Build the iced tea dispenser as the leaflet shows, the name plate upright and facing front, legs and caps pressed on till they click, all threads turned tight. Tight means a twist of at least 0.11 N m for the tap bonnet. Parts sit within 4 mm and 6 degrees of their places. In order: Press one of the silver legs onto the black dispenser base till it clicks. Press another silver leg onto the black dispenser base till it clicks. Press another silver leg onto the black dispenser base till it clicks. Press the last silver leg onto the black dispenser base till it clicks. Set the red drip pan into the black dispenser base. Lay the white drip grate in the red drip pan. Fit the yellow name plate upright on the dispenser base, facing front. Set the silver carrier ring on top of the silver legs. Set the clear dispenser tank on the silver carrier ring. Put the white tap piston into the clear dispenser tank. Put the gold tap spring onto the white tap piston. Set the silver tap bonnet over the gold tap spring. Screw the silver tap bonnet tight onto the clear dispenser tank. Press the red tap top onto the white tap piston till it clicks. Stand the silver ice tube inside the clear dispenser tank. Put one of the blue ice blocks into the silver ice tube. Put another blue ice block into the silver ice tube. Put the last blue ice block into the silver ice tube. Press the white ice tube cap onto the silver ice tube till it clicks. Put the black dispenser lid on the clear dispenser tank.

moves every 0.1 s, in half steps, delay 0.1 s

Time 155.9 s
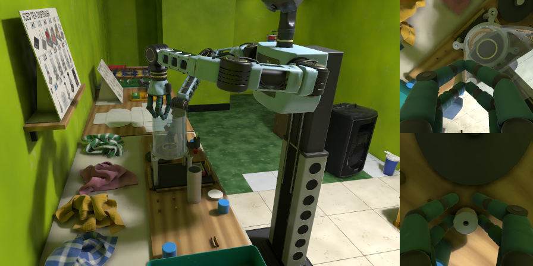C524 R474669590491599487421501561014t519483629i519514628m481522630r481476631e515569647 L466597512500600499548501588000t519503631i519493631m481493631r481505630e527548466

Rt500506498i500490496 Lt500495498i500509496m500508497
Ri500497499 Lt500494497i500510495m500509496r500492496
Rt500496502i500505503m500485495r500516495 Lt500495497i500509496m500507497r500493497
Rt500490504i500514506m500495499r500505499
Ri500514505m500496499 Lm500508497
Rt500500499i500501500m500486496r500515495 Lt500494498i500510496m500508496
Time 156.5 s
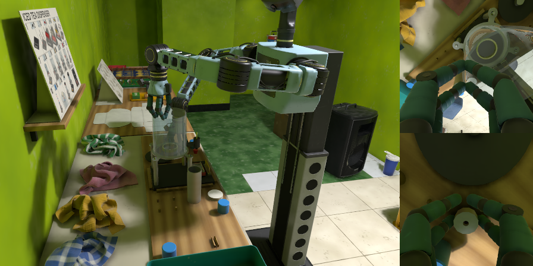C524 R474669590491599487421501561011t519484629i519511628m481523630r481476631e515569647 L466597512500600499548501588000t519503631i519493631m481493631r481505630e527548466

Rt500510496i500486493m500477491r500525490 Lt500494498i500509496m500507497
Lt500495498
Ri500491495m500477491r500523491 Li500510495m500509496r500492496
Rt500501499i500497499 Li500509496m500507497r500493497
Rt500495502i500507503m500487496r500513496
Rt500489504i500516506m500497499r500503499 Lm500508497
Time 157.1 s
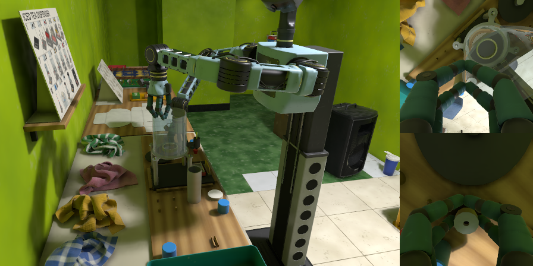C524 R474669590491599487421501561000t519490626i519504624m481522630r481477630e515569647 L466597512500600499548501588000t519503631i519494631m481493631r481505630e527548466

Ri500514505m500496499r500504499 Lt500494497i500510496m500509496r500492496
Rt500501500i500499500m500486496r500515496 Lt500495498i500509496m500507497r500493497
Rt500511496i500485494m500477492r500525491
Rm500477491r500524491 Lt500495498i500509496m500508496
Lm500507497
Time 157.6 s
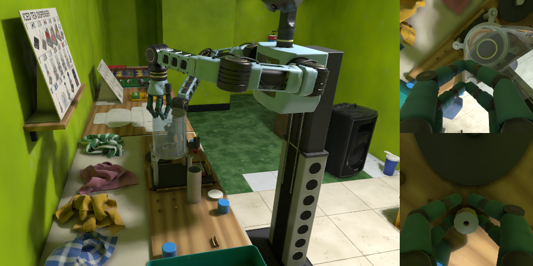C524 R474669590491599487421501561001t519489627i519506625m481522630r481477630e515569647 L466597512500600499548501588000t519503631i519493631m481493631r481505630e527548466

Rt500501499i500497498 Li500509496
Rt500497501i500504502m500484495r500516495
Rt500491503i500513505m500494499r500506498 Li500510495m500509496r500492496
Rt500490504i500515506m500497500r500503500 Li500509496m500507497r500493497
Rt500499501i500503501m500487497r500514496
Rt500509497i500488494m500477492r500524491 Lm500508497
Rt500511496i500485493m500477491 Li500510496m500509496r500492496
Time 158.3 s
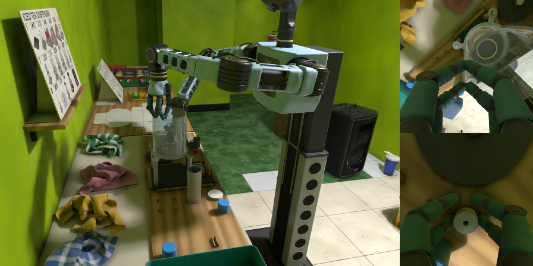C524 R474669590491599487421501561016t519482630i519515629m481523630r481476631e515569647 L466597512500600499548501588000t519503631i519493631m481493631r481505630e527548466

Rt500506497m500477491 Li500509497m500507497r500493497
Ri500496499r500523491 Li500509496
Rt500497501i500504502m500484495r500517494 Li500510495m500508496
Rt500491503i500513505m500494498r500506498 Li500509496m500507497
Rt500490503i500515505m500497499r500504499
Rt500499501i500503501m500487496r500514496 Lm500508497
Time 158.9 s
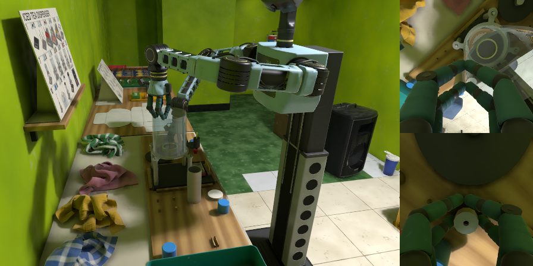C524 R474669590491599487421501561004t519487628i519507626m481523630r481477631e515569647 L466597512500600499548501588000t519503631i519494631m481493631r481505630e527548466

Rt500509497i500488494m500477492r500524491 Lt500494497i500510495m500509496r500492496
Rt500510496i500485493m500477491 Lt500494498i500509496m500507497r500493497
Ri500490495
Rt500502499i500497499r500523491 Lt500495497i500510496m500509496r500492496
Rt500497502i500504503m500484495r500517495 Lt500493497
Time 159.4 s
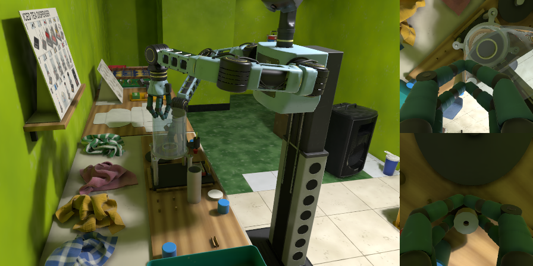C524 R474669590491599487421501561000t519490626i519503624m481522630r481477630e515569647 L466597512500600499548501588000t519503631i519493631m481493631r481505630e527548466

Rt500490504i500513506m500494499r500506499 Lt500494497i500509496m500507497r500493497
Rt500489503i500515505m500497499r500503499 Lt500495498i500509496m500508496
Rt500499500i500502500m500487496r500514495 Lt500494497i500511495m500510496r500491496
Rt500510496i500487494m500477492r500524491 Lt500495498i500509496m500507497r500493497
Ri500485493m500477491r500524491
Rt500503499i500495498m500482494r500518494 Lt500495497i500510495m500509496r500492496
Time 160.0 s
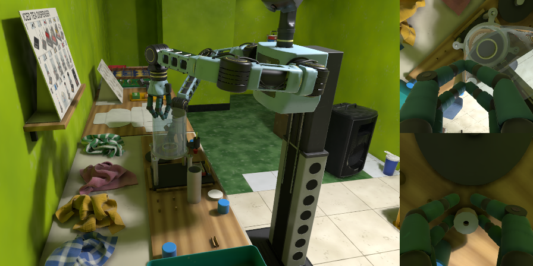C524 R474669590491599487421501561008t519486628i519510627m481523630r481477630e515569647 L466597512500600499548501588000t519503631i519494631m481493631r481505630e527548466

R502498500t500489504i500513505m500495499r500505499 Lt500494498i500509496m500507497r500493497
Rt500480505i500525507m500507501r500494501
Rt500481503i500525505m500509501r500491500 Li500509496m500508496
R500490498t500489501i500517503m500510501r500491500 Lt500494497i500511495m500510496r500491496
R502480498m500509501r500495500 Li500509496m500507497r500493497
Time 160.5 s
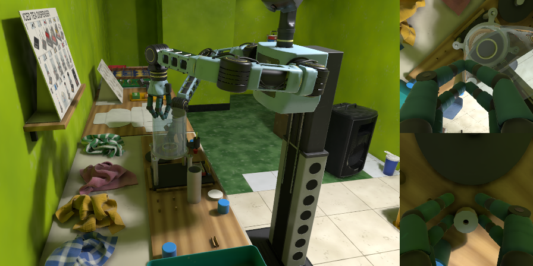C524 R474669590491599487421501561034t519473631i519523630m481526630r481473631e515569647 L466597512500600499548501588000t519503631i519493631m481493631r481505630e527548466

R502474498495500505500m500505500r500499500 Lt500494497
R502472500489502511500m500501500 Li500510496m500509496r500492496
R504470502480502518500m500498500 Li500509497m500508497r500493497
R504468502473500523500 Li500509496
R506468503471500525500 Lt500496498i500509496
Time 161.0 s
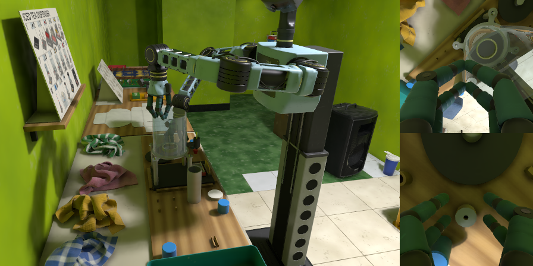C524 R474665590487597482421501562046t519469631i519531631m481533631r481468631e518567651 L466597512500600499548501588000t519503631i519494631m481493631r481505630e527548466

R506472503473500523500 Lt500495498
R504478500482500516500
Li500510496m500508496
R502494498496500503500 Lt500494497i500511495m500510495r500491496
R502498498498500502500 Li500510495m500509496r500492496
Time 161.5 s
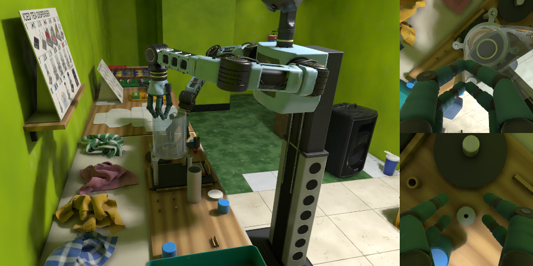C524 R474660590474591467421500562046t519469631i519531631m481532631r481468631e527566658 L466597512500600499548501588000t519503631i519493631m481493631r481505630e527548466

Lt500495497m500508496
Lt500494497i500511495m500510496r500491496
R502500500 Lt500494498i500509496m500507497r500493497
R502512500 L502504498t500495498i500509496m500508496
R504528500 L502508498t500494497i500511495m500509496r500491496
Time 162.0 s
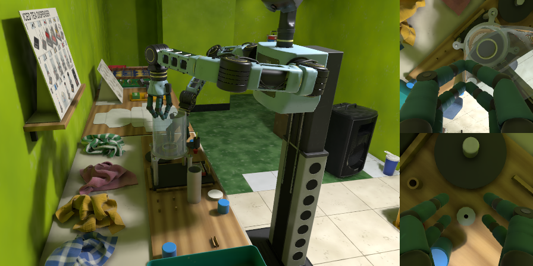C524 R474660590474590466421500562046t519469631i519531631m481532631r481468631e527566658 L466597512500600499548501588000t519503631i519494631m481493631r481505630e527548466

R504538499e480510483 Lt500494498i500509496m500507497r500493497
R504542499 Lt500495498m500508497
R502534498 Lt500494497i500510496m500509496r500492496
Rt500503500i500496500m500496500r500503500 Lt500495498m500508497r500493497
Rt500512500i500488500m500488500r500512500 Li500509497m500507497
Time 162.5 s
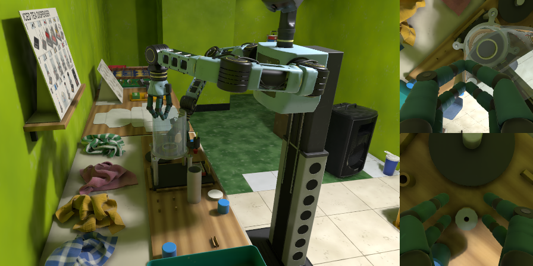C524 R475667590474590466421500562046t519469631i519531631m481532631r481468631e524568656 L466597512500600499548501588000t519503631i519494631m481493631r481505630e527548466

R502504498t500512500i500488500m500488500 Li500509496
Rt500507500i500493500m500489500r500511500
Rt500502499i500495498m500494498r500505499
Rt500506497i500488495m500486495r500513495
Rt500512495i500480491m500477490r500522491
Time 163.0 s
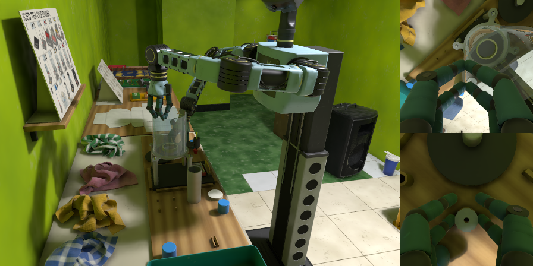C524 R475668590474590466421500561023t519480631i519520631m481524632r481476632e524568656 L466597512500600499548501588000t519503631i519493631m481493631r481505630e527548466

Rt500512495i500480491m500474489r500525490
R500498498t500507497i500488494
R500486496500502500500t500502499i500496498
R503470492500504500500t500498501i500503502m500482494r500518494
R508444481500508500500t500492503i500512505m500492498r500508498
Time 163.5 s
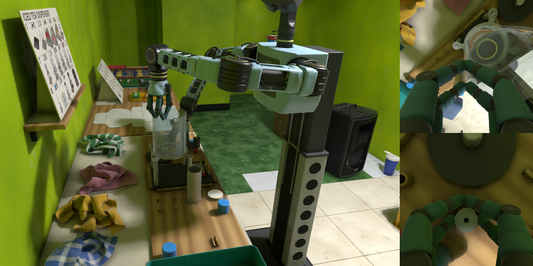C524 R475667590474590466421500562000t519490626i519503624m481522631r481477631e524568656 L466597512500600499548501588000t519503631i519493631m481493631r481505630e527548466

R514420465500512500500t500489504i500515506m500497499r500503499
R520400452500516500500t500496502i500506503m500489497r500510497
R524386438500520500500t500507497i500491496m500479492r500520492
R526378433500522500500t500512495i500483492m500474489r500526490
R529374429500524500500i500486493r500525490
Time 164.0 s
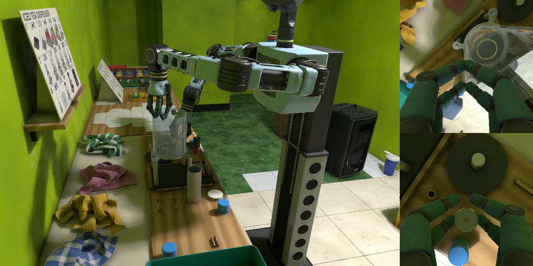C524 R478650583471590469428500569005t519487628i519509627m481522631r481477630e527565658 L466597512500600499548501588000t519503631i519493631m481493631r481505630e527548466

R529372427500524500500t500503499i500494497m500475490
R529374427500522500500t500498501i500502501m500482494r500518494e463470473
R529374425500522500500t500492503i500512505m500492498r500508498
R529374427500522500500t500489504i500516506m500497500r500503500
R529374427500524500500t500496501i500506502m500489497r500510497
